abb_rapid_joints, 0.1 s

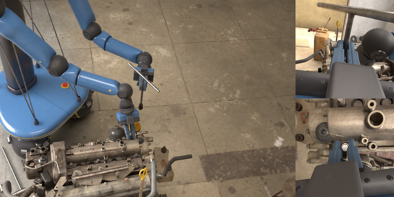R joints -20 40 45 -26 -69 61, 711 -79 536, 41 -28 -87, -57 -82 0, 15. L joints 4 19 72 100 -64 -93, 665 64 721, 51 -84 16, -86 -52 0, 9. Torso joints 382. Camera 1312 -1047 2103, -32 58 -75, 82 56 8
T_ROB_R: MoveAbsJ [-20.3,40.2,45.2,-25.7,-69.3,61.0], vmax, fine, tool0;
T_ROB_R: g_MoveTo 14.8;
T_ROB_L: MoveAbsJ [4.5,19.2,72.1,99.8,-63.5,-93.4], vmax, fine, tool0;
T_ROB_L: g_MoveTo 8.7;
Set_torso [382.1];

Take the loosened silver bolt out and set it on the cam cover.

T_ROB_R: MoveAbsJ [-20.3,39.8,46.6,-25.6,-70.3,60.7], vmax, fine, tool0;
T_ROB_R: g_MoveTo 0.0;
T_ROB_L: MoveAbsJ [4.5,19.1,72.2,99.9,-63.5,-93.4], vmax, fine, tool0;
T_ROB_L: g_MoveTo 0.0;
